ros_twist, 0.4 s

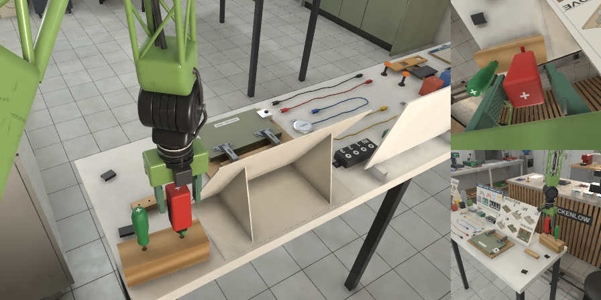R 649 -93 183, -1 -1 -100, 52 -86 0, 64. Base. Camera 154 -231 776, 75 7 -66, 13 -99 3

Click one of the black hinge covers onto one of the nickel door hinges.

twist: {linear: {x: 0.003, y: 0.002, z: 0.091}, angular: {x: 0.00, y: 0.00, z: 0.02}}
gripper: {position: 0.064}
cmd_vel: {linear: {x: 0.000, y: 0.000}, angular: {z: 0.000}}
